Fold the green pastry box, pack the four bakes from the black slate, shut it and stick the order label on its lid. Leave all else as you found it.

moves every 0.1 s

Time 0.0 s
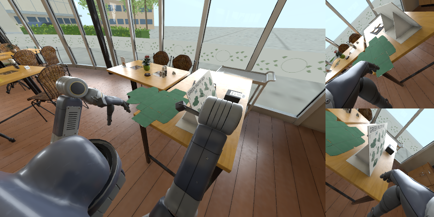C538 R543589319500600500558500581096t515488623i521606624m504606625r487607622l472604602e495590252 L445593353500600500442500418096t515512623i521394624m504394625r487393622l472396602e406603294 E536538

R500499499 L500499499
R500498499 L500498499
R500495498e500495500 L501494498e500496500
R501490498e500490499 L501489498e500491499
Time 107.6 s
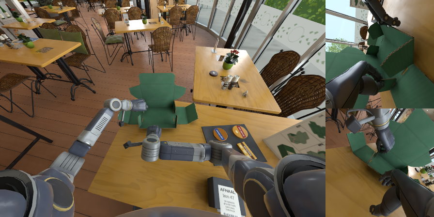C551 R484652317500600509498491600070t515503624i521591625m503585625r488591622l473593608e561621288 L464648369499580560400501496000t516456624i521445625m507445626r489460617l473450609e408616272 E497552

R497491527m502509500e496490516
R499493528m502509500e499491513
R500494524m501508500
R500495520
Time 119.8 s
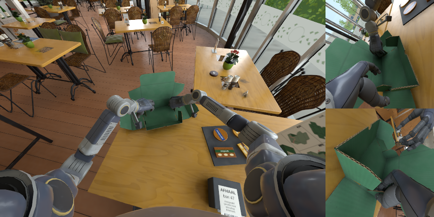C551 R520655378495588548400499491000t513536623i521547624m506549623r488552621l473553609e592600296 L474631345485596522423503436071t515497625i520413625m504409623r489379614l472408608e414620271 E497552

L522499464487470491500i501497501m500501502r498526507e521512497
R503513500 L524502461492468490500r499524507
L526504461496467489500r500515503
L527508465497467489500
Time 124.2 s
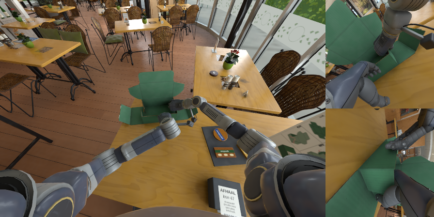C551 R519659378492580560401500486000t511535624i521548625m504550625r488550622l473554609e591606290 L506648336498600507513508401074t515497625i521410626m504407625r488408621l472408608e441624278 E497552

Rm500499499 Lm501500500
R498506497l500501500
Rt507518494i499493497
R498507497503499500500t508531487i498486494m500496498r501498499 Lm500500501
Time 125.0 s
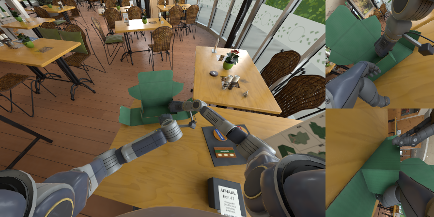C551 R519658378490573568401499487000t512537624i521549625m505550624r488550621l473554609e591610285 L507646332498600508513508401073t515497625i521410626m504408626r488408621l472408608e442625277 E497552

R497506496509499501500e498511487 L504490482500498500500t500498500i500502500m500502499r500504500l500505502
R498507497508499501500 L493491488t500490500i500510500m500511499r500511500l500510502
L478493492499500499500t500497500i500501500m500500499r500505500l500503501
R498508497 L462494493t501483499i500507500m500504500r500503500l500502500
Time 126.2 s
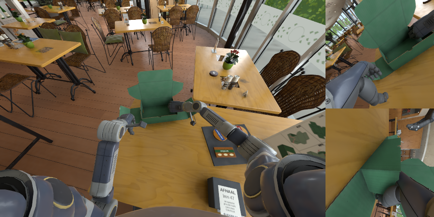C551 R518658378490570571401500487000t512537624i521548625m502549624r488549621l473554609e591610285 L456634326505600504515503401052t515486624i521420626m504420625r488419622l472418609e444634238 E497552

L456501533499500498500
L459501537499500498500
L460500537499499497500
L461500537499499497500
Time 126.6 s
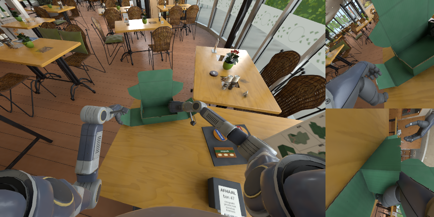C551 R519658378490570571401500487000t512537624i521548625m502549624r488549621l473554609e592610285 L437635342509600502515500401052t515486624i521420626m504420625r488419622l472418609e427630251 E497552

L462502537499500497500e467485524
L464510532500500496500e476488515
L467519524501499495500
L476529513501500494500
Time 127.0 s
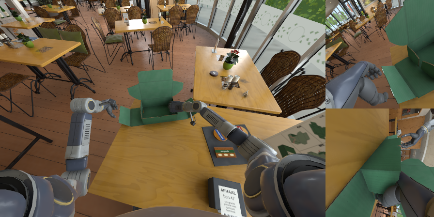C551 R519658378491570571401500487000t512536624i521548625m502549624r488549621l473554609e592610285 L422640354517599501515499401052t515486624i521420626m504420625r488419622l472417609e417625259 E497552

L484536504502500493500
L490533499502499494500
L494525498501499496500
L497514498
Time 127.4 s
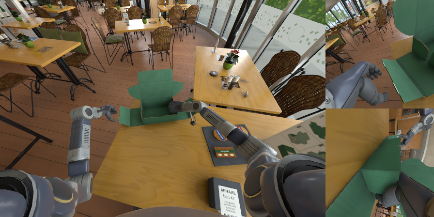C551 R519658378490570571401500487000t512536624i521547625m502549624r488549621l473554609e592610285 L418653354525597503515499401052t515486624i521420626m504420625r488419622l472418609e420628255 E497552

hold
hold
hold
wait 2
L502499499
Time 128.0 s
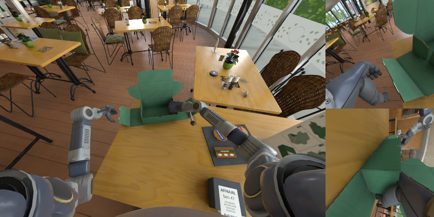C551 R519658378490570571401500487000t512536624i521547625m502549624r488549621l473554609e592610285 L418654354524597503516499401052t515486624i521420626m504420625r488419622l472418609e421628254 E497552

L502499498
L502499498
hold
hold
hold
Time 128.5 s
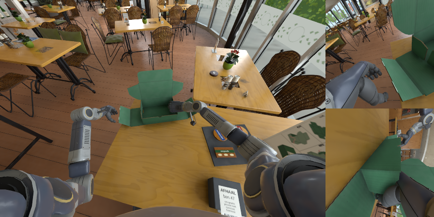C551 R519658378490570571401500487000t512536624i521547625m502549624r488549621l473554609e592610285 L418653354524597503516499401052t515486624i521420626m504420625r488419622l472418609e421628254 E497552

L505509503501500497500
L511518506502500495500
L520515507501500499500
L527508506500500506500
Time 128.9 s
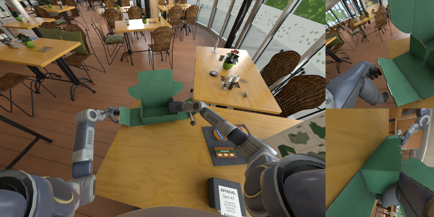C551 R519658378490570571401500487000t512536624i521548625m502549624r488549621l473554609e592610285 L423659356528596504515500401052t515486624i521420626m504420625r488419622l472418609e423629254 E497552

L531505505499500511500
L531503504498500513500
L527500504498500511500e500498508
L521497503499500507500e498498508
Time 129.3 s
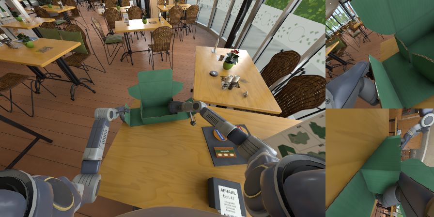C551 R519658378490570571401500487000t512537624i521547625m502549624r488549621l473554609e592610285 L435660358511599502515500401052t515486624i521420626m504420625r488419622l472418609e425629256 E497552

L513490501e497498507
L509482501
L510477501500502500500
L513475501500506500500
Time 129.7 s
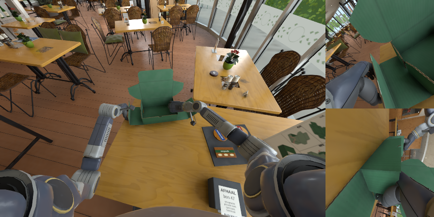C551 R519658378491570571401500487000t512536624i521548625m502549624r488549621l473554609e592610285 L439653359508600502515500401052t515486624i520419626m504420625r488419622l472418609e424628260 E497552

L515474501500515500500
L516475501499524500500i502501500
L516479502499531499500
L516482502500535500500i503502500
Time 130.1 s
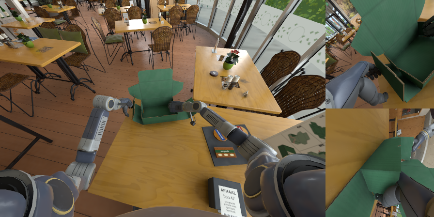C551 R519658378491570571401500487000t512536624i521548625m502549624r488549621l473554609e592610285 L445643360508600499483500401052t515486624i520419625m504420625r488419622l472418609e418623267 E497552

L517484502500535503500
L520485503500534506500
L523486504500533510500e489475531
L524488504502532511500e493475530
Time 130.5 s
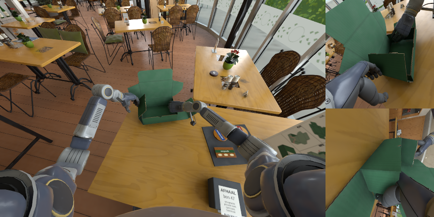C551 R519658378491570571401500487000t512536624i521548625m502549624r488549621l473554609e592610284 L453636361497600497436495423051t515486624i522421625m504420625r488419622l472418609e412614278 E497552

L521495504507531507500
L517502504511532501500
L513507504515531496500i500498500
L510511505518527493500i500496500
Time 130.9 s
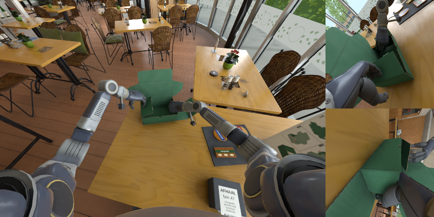C551 R519658378491570571401500487000t512536624i521548625m502549624r488549621l473554609e592610284 L461636364496599515408502462050t515486624i522423625m504420625r488419622l472417609e412611282 E497552

L507517504521519488500
L506520503522511484500i500496500
L507519502520504490500
L510517500516498499500
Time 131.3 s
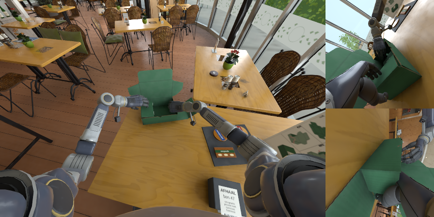C551 R519658378491570571401500487000t512536624i521548625m502549624r488549621l473554609e592610285 L465643366518588544405527486053t515487624i522418625m504420625r488419622l472417609e417621270 E497552

L512515499513497508500
L511515499511497516500
L508515499510498520500i500501500
L505514499509498519500i500502500
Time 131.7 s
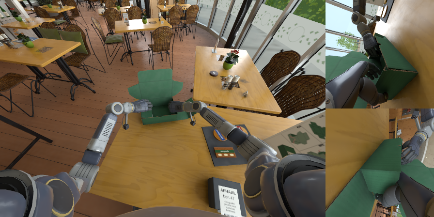C551 R519658378491570571401500487000t512536624i521548625m502549624r488549621l473554609e592610285 L469649367499580560401509486053t515487624i521418625m504420625r488419622l472417609e422626264 E497552

L502509499506499511500
Li500502500
L500500500500500501500
L501500500i500502500
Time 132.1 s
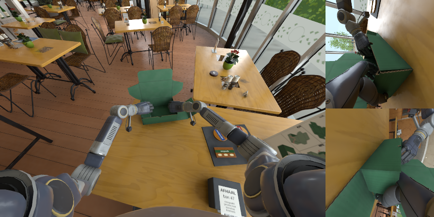C551 R519658378491570571401500487000t512536624i521548625m502549624r488549621l473554609e592610285 L469651367490576564401500485053t515487624i521419625m504420625r488419622l472417609e423627263 E497552

hold
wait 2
Lt500499500i499502501
L499501499
hold
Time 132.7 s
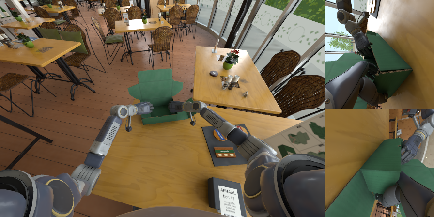C551 R519658378491570571401500487000t512536624i521548625m502549624r488549621l473554609e592610285 L469651367490577564401500485052t515487624i520420626m504420625r488419622l472417609e423627263 E497552

Li500501500
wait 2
L499502501m500505500r500505500l500504500
L497504501
L495504500500500501500m500505500r500505500l500504500
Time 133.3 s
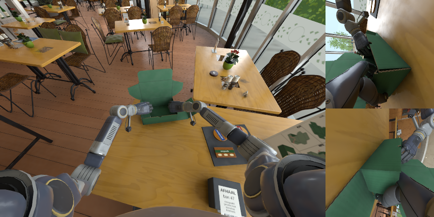C551 R519658378491570571401500487000t512536624i521548625m502549624r488549621l473554609e592610285 L468652367490577563401500485050t515487624i520420626m504424625r488423622l472421609e423627262 E497552

L495504500500500502500m500505500r500505500l500504500
L495503500500500502500m500505500r500505500l500504500e495498501
L495502499500500502500m500505500r500505500l500504500
L495502499t500498500m500501500r500502500l500503500
